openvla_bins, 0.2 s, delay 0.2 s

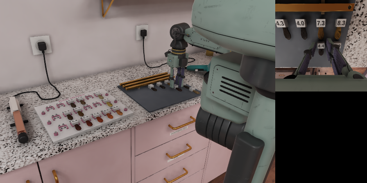R 183 -40 1066, 0 89 45, 85 -23 47, 32. Base. Camera 476, 1 -89 -45

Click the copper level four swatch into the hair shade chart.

128 128 128 128 128 128 22 128 128 128
